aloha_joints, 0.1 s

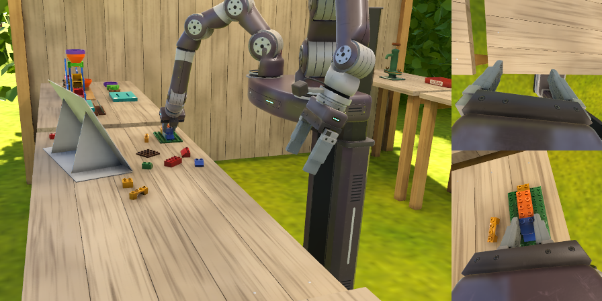R joints 37 39 64 65 65 -39 165, 328 -546 55, 0 -70 -71, -100 0 0, 30. L joints 71 24 16 111 40 37 71, 262 496 244, 37 -13 -92, -10 -99 10, 94. Torso joints 757. Base. Camera 723 1342 543, -31 -90 -29, -95 32 3
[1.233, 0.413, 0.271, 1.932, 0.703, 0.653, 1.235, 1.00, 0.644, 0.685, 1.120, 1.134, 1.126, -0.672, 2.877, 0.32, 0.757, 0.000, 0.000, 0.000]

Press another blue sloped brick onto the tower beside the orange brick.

[1.232, 0.412, 0.271, 1.933, 0.703, 0.653, 1.236, 1.00, 0.645, 0.685, 1.123, 1.134, 1.122, -0.671, 2.880, 0.22, 0.757, 0.000, 0.000, 0.000]
